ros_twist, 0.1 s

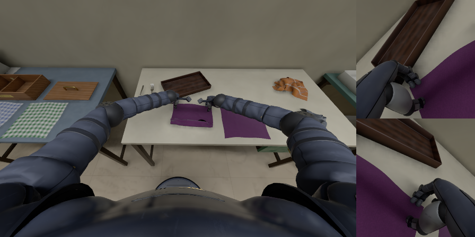R 637 -212 855, 0 0 -100, 100 -4 0, 27, tips 15 26 124, 24 68 125, 6 68 125, -10 40 66, -21 39 60. L 664 14 855, 0 0 -100, -99 13 0, 27, tips 15 -26 125, 23 -67 126, 6 -68 125, -10 -40 66, -21 -39 59. Base. Head 0 57. Camera 120 0 1523, 54 0 -84, 0 -100 0

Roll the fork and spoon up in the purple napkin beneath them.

right_twist: {linear: {x: 0.000, y: 0.000, z: 0.000}, angular: {x: 0.00, y: 0.00, z: 0.00}}
right_gripper: {position: 0.027}
right_thumb: {thumb_x: 0.000, thumb_y: 0.000, thumb_z: 0.000}
right_index: {index_x: 0.000, index_y: 0.000, index_z: 0.000}
right_middle: {middle_x: 0.000, middle_y: 0.000, middle_z: 0.000}
right_ring: {ring_x: 0.000, ring_y: 0.000, ring_z: 0.000}
right_little: {little_x: 0.000, little_y: 0.000, little_z: 0.000}
left_twist: {linear: {x: 0.000, y: 0.000, z: 0.000}, angular: {x: 0.00, y: 0.00, z: 0.00}}
left_gripper: {position: 0.027}
left_thumb: {thumb_x: 0.000, thumb_y: 0.000, thumb_z: 0.000}
left_index: {index_x: 0.000, index_y: 0.000, index_z: 0.000}
left_middle: {middle_x: 0.000, middle_y: 0.000, middle_z: 0.000}
left_ring: {ring_x: 0.000, ring_y: 0.000, ring_z: 0.000}
left_little: {little_x: 0.000, little_y: 0.000, little_z: 0.000}
cmd_vel: {linear: {x: 0.000, y: 0.000}, angular: {z: 0.00}}
head: {pan: 0.00, tilt: 0.00}
